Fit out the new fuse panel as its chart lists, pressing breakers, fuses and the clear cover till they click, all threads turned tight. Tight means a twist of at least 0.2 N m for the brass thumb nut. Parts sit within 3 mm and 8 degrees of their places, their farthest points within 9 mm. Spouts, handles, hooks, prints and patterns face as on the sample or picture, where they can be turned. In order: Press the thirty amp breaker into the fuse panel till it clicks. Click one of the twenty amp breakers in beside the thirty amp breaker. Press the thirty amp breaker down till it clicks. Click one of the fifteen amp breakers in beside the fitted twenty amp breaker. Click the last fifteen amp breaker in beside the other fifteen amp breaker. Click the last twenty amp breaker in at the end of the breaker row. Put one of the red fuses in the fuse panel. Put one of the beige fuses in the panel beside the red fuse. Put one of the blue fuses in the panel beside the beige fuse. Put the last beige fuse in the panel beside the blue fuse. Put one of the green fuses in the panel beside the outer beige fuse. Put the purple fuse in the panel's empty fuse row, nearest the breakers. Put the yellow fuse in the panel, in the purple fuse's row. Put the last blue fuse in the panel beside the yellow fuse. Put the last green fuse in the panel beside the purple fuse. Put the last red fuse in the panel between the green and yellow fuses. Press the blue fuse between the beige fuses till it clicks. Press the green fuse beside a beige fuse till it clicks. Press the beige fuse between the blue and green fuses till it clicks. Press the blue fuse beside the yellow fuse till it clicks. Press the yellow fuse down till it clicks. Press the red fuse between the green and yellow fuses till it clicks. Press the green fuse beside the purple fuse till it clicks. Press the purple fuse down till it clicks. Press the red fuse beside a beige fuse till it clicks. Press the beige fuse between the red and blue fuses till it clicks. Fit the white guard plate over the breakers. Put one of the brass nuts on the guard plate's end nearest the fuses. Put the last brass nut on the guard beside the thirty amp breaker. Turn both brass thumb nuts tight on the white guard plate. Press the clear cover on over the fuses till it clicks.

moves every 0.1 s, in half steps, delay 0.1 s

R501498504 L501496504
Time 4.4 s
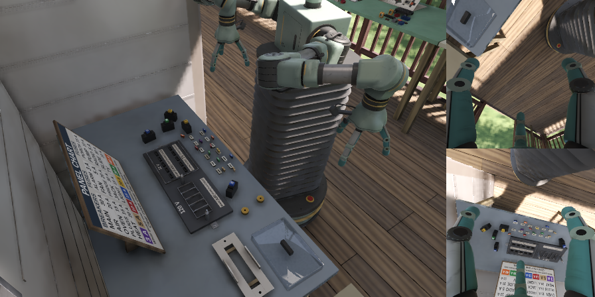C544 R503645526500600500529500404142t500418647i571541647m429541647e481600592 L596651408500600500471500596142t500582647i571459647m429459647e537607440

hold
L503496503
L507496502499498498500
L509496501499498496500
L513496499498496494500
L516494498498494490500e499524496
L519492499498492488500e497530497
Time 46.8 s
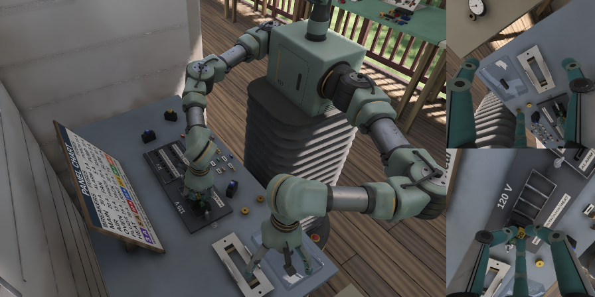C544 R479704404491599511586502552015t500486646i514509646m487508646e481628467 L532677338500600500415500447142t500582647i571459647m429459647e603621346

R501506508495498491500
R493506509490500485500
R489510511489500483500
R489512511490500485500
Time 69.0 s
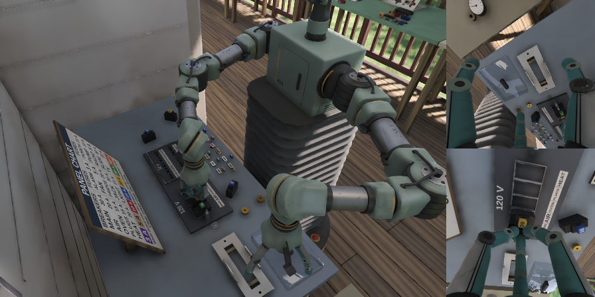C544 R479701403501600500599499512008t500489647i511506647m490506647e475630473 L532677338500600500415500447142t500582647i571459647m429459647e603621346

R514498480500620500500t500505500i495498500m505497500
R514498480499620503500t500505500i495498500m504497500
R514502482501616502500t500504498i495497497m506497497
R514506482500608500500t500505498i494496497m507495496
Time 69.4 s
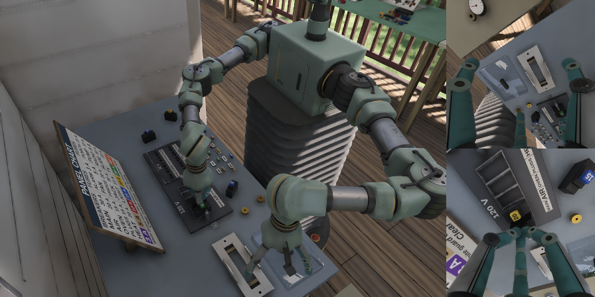C544 R481702399500600500585500448000t500493648i507504648m493504648e479633470 L532677338500600500415500447142t500582647i571459647m429459647e603621346

R512508487500586500500t500506497i493496496m508495495
R508510493500554500500m507495496
R504510500
R501510504
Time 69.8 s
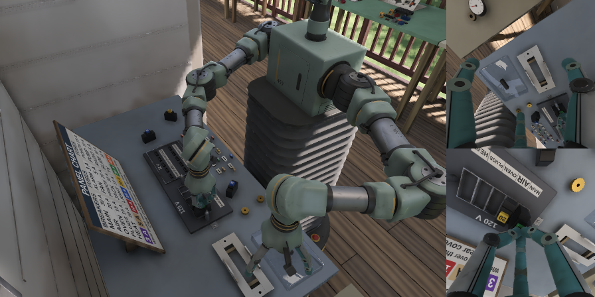C544 R482703397501600500555500416000t500493647i507504647m494504648e482635467 L532677338500600500415500447142t500582647i571459647m429459647e603621346

R501510508
R500510511t500505498i494497497m507496497
R499514513t500517490i479488485m522487484
R498516516t500529479i466480468m535479466
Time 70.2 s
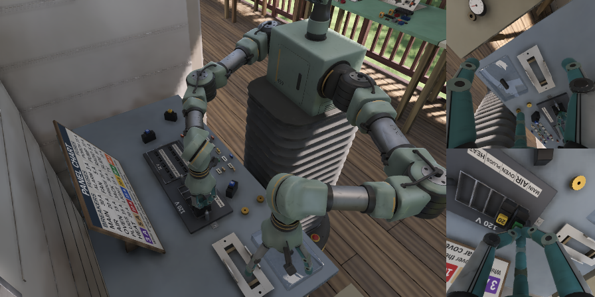C544 R482704397500600500553500415000t500494647i507504647m494504648e482636467 L532676338500600500415500447142t500582647i571459647m429459647e603621346

R498516516500500500500t500534472i460477456m541475453
R499516513
hold
Ri462477458
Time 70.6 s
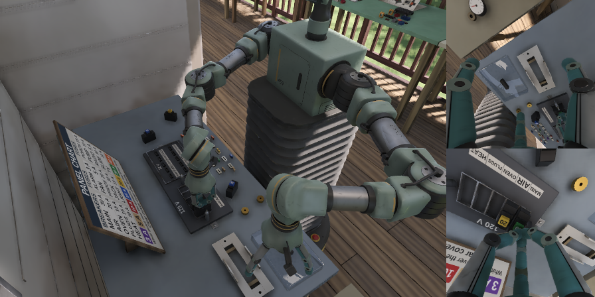C544 R482705398500600499553499415000t500496645i505504646m495505647e481637469 L532677338500600500415500447142t500582647i571459647m429459647e602621346

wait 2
R500504506
R501494504
R500490506
R500488511
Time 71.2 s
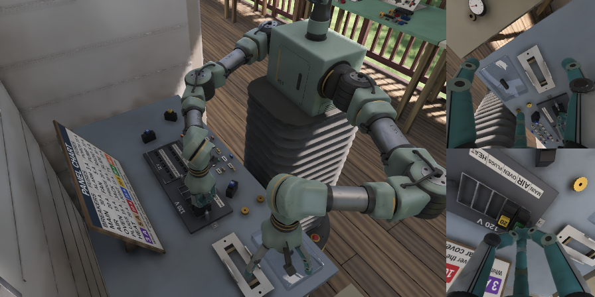C544 R482704398500600500553500415000t500496645i505504646m495505647e481637469 L532677338500600500415500447142t500582647i571459647m429459647e602621346

R501488513t500530476i463478461m538476458
R501492513t500531475i463477460m538476456
R502498510t500532474i462477458m540475454
R500504506t500531476i463478461m538476458
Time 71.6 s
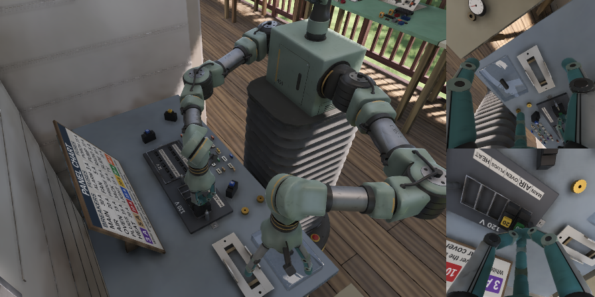C544 R482703400500600500553500415000t500496646i505504646m495504647e479636470 L532677338500600500415500447142t500582647i571459647m429459647e603621346

R501512504t500531475i463477460m539476456
R501520504t500532474i462477459m539476455
R501524504t500530476i464478462m537477459
R502532506t500525481i469482470m532481468
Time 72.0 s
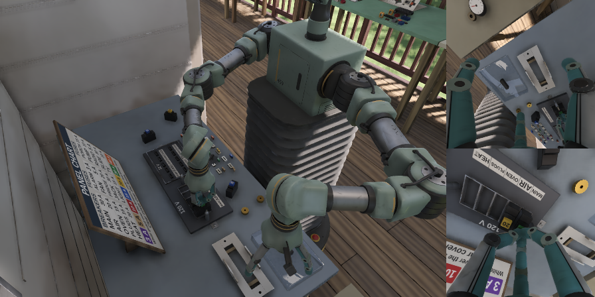C544 R481704399500600500553500415000t500496646i505504646m496504647e479637470 L533676338500600500415500447142t500582647i571459647m429459647e603621346

R502540506t500519486i475486479m526485477
R503544507t500521485i473485477m527484476
Rt500531474i462479459m538478458
Rt500532474m538477458
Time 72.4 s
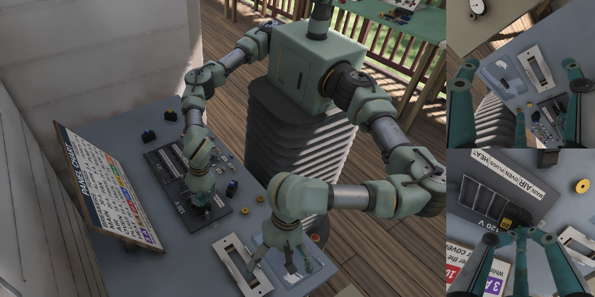C544 R482705399500600499553499415000t500495645i506503645m496504645e480637470 L533676338500600500415500447142t500582647i571459647m429459647e602621346

hold
Ri462478459
R503542507t500532475m539476458
hold
R502534506 L493502515500504500500t500492500i493504500m507504500
R502522506 L486512542500514500500t500488500i489506500m511506500
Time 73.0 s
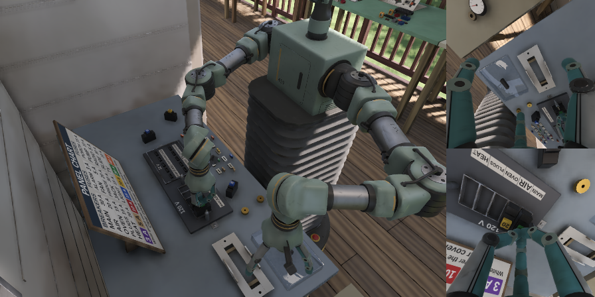C544 R481705399499600499553499415000t500495645i506503645m496504645e480637470 L533676338500600500415500447142t500582647i571459647m429459647e602621346

R501508504 L475524580500526500500t500489500i490506500m510506500
R501494502 L466534613500538500500t500491500i491505500m509505500
R501474502 L461540639500546500500t500494500i490506500m510506500
R501444502t500533474 L460542652500550500500t500495500i490506500m510506500
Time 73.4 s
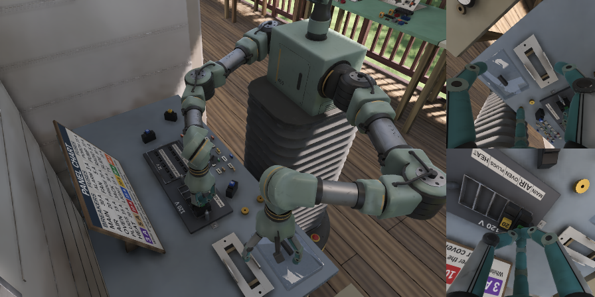C544 R481705399500600500553500415000t500495645i506503645m496503646e480637470 L529680348500600500410500457121t500569647i559466647m441466647e599623346

R500416511500498500500m539476455 L460544659500550500500t500495500i491505500m509505500
R495396527500492500500 L460544659500550500500t500493500i490506500m510506500
R484404560500482500500 L460546659500550500500t500492500i490506500m510506500
R467428598500466500500 L458546659502550499500t500492500i490506500m510506500
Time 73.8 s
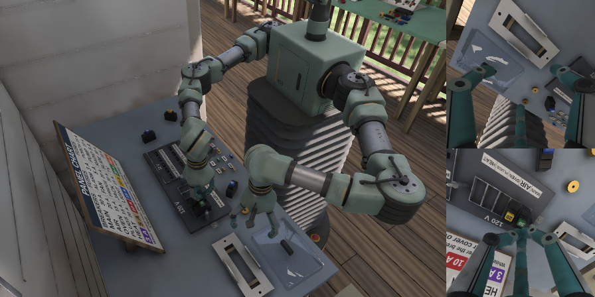C544 R481695400500600500554500416000t500496645i505503645m496504647e478630471 L522687371500600499401500484099t500562647i548472647m452472647e587626346

R452458634499454498500e413474621 L455546658503550501500t500492500i490506500m510506500
R445480654499448498500t500530476i464479462m537477459e414488640 L455546658502550499500t500492500i490506500m510506500
R442492663499444498500t500525482i469482472m532481469 L456548656500550500500t500491500i489506500m511506500
R445496664500442500500t500519487i475486480m526484477 L459548657500552500500t500490500i489506500m511506500
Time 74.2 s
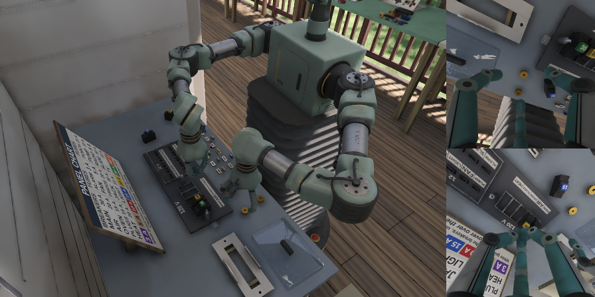C544 R474686418500600500571500429000t500496645i506503645m496504647e465623488 L515695396500600500401500512074t500552647i536479647m464479647e567632350

R446498666502442499500t500513491i482490487m519489485 L463548640501546502500t500488500i489506500m511506500
R446496666502442499500t500506496i489495494m511493493 L472546613501536502500t500488500i489506500m511506500
R443498665502444499500t500500499i497500499m503498498 L482538575501524502500t500487500i495503500m505503500
R445498664500444500500i497500499 L490524542t500487499i495503499m505503499
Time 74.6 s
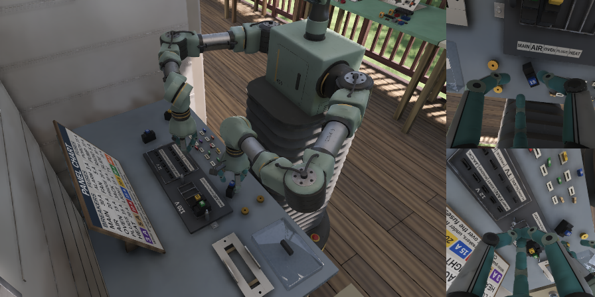C544 R465686444500600500590500456000t500494645i506504646m495504647e455621514 L509703419500600500407500537046t500538647i523486647m476486647e547638361

R444498662500442500500 L496510519t500490499i498501499m502501499
R444498662500442500500i497499498 Lt500492497i487508494m513508494
R444498662502442499500 Lt500498500i499501500m501501500
R444498662502442499500 Lt500494498i493504497m507504497
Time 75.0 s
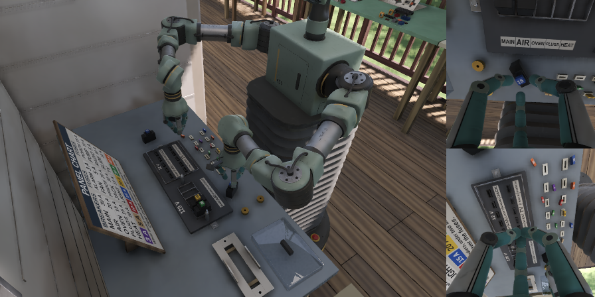C544 R455686470500600499599500486000t500493646i507504646m494505647e454618541 L507706424500600500409500542027t500525646i518490646m482490646e543641364

R444498662502442499500 Lt500484493i483509490m517509490
R444498662500442500500 Lt500500501i501499501m499499501
R444498662500442500500 Lt500504503i509495504m491495504
R444498662500442500500
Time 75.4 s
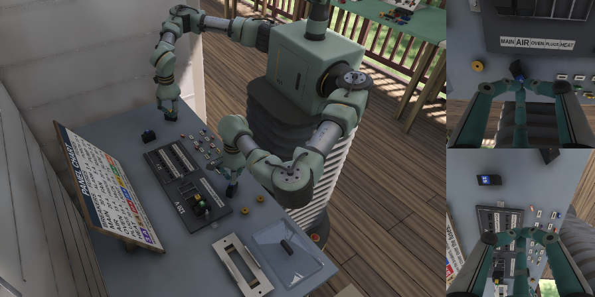C544 R446686496501600500598499518000t500493646i507504646m494505647e460616565 L507707425500600500409500542003t500514642i507496641m493497641e543641364

R450500650501446502500t500503499
R458500625501454502500
R471500588501466502500
R485500551
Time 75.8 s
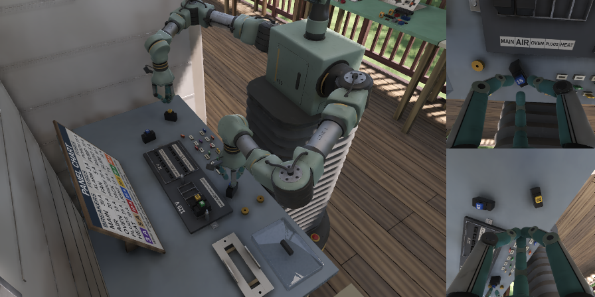C544 R437686521500600499589500546000t500493646i507504646m494505647e469616583 L507706425500600500409500542027t500522647i519489646m481489646e543641364

hold
hold
hold
hold
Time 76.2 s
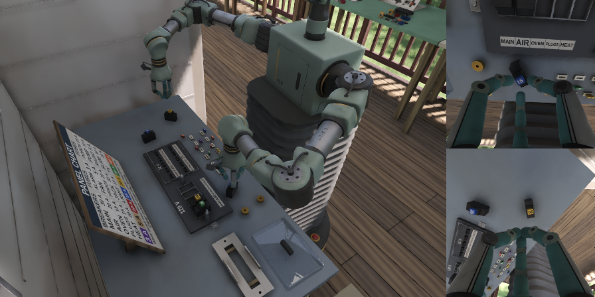C544 R435686527500600500585500553000t500493646i507504646m494505647e471617587 L507707424500600500409500542028t500522647i519489646m481489646e543641364

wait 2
R503496497 L504498499
R504496494i496499498
L505500496
hold
Rt500503499 L504498499
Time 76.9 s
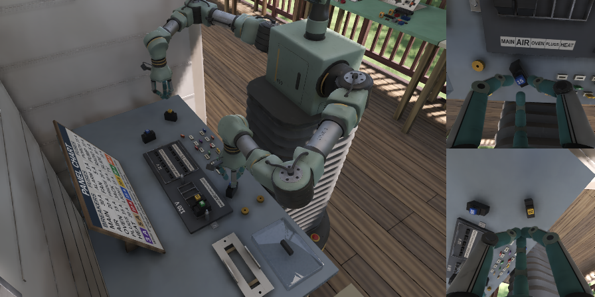C544 R435686527500600500585500553000t500493646i507504646m494505647e471617587 L507707424500600500409500542028t500522647i519489646m481489646e543641364

Ri496499499
hold
L502498499
L502504499500502500500
L502512499
Rm505497497 L503518501500504500500
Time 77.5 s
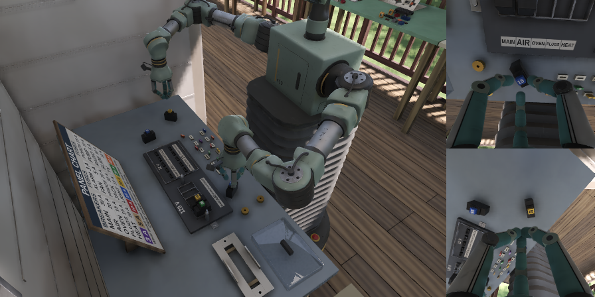C544 R435686527500600500585500553000t500493646i507505647m494505647e471617587 L507707424500600500409500542028t500522647i519489646m481489646e543641364

L503520501500504500500
Rt500503498
hold
L502500499
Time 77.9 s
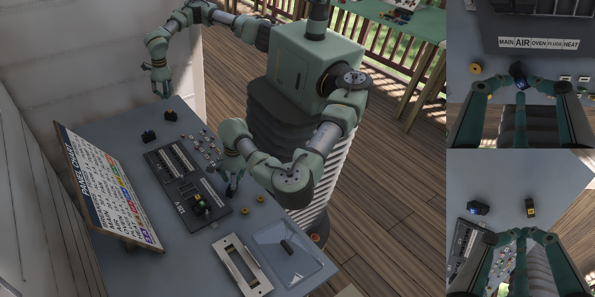C544 R435686527500600500585500553000t500493646i507505647m494505647e471617587 L507710424500600500410500544028t500522647i519489646m481489646e543643365

hold
hold
Lt500495500i496502500m504502500
Rt500504499
L504500499t500495500i496502500m504502500
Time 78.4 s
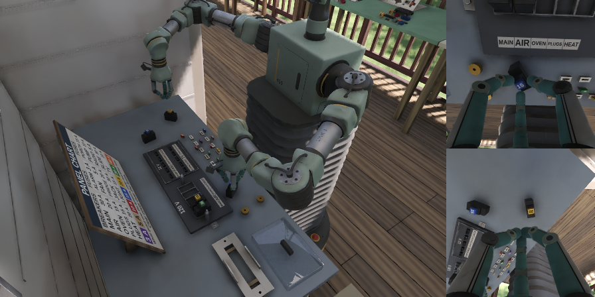C544 R435686527500600500585500553000t500493646i507505647m494505647e471617587 L507710424500600500410500544024t500520647i518490646m482490646e543643365

Lt500495500i496502500m504502500
Lt500495500i496502500m504502500
Ri495499498 L502498499t500495500i501500500m499500500
Lt500498498i497502498m503502498
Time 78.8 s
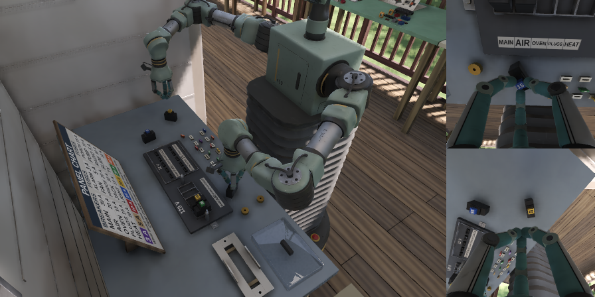C544 R435686527500600500585500553000t500494646i507505647m494505647e471617587 L507710424500600500410500544016t500515647i515491647m485491647e543643365

Lt500496497i492504496m508504496
Lt500494496i488507494m513507494
Lt500493497m512506494
Rm505497497 Li489505495
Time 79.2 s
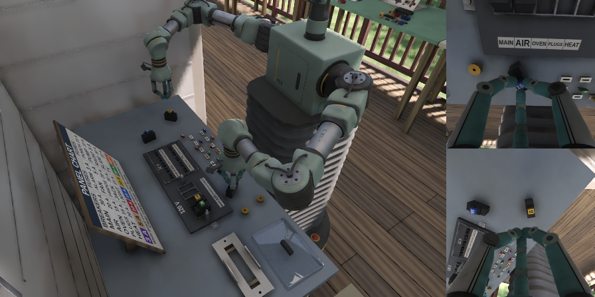C544 R435686527500600500585500553000t500494646i507505647m494505647e471617587 L507711424500600500410500544013t500513646i514493646m486493646e543643365

Li489504495
hold
hold
Ri496498498 Lm511504495
hold
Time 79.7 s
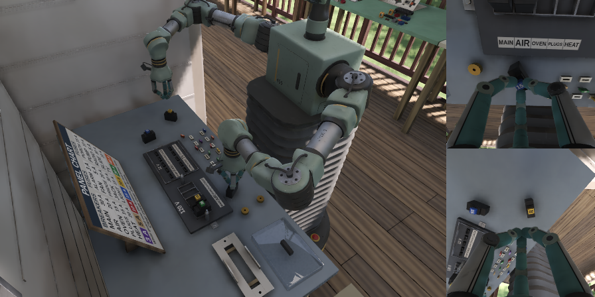C544 R435686527500600500585500553000t500494646i507505647m494506647e471617587 L507710424500600500410500544013t500513646i514493646m486493646e543643365

L504484499
L504460499
L502430499
L497406499500502500500
